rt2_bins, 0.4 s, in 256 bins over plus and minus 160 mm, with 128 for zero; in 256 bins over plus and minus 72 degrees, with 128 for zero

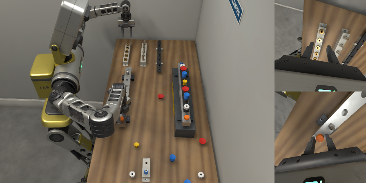R 301 -166 68, 0 0 -100, 65 76 0, 34. L 351 524 132, 0 0 -100, 99 -12 0, 44. Base. Camera 354 -1013 1113, 3 70 -71, 100 -5 -2

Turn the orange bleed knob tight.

0 128 128 128 128 128 212 176 128 128 128 128 128 128 153 128 128 128
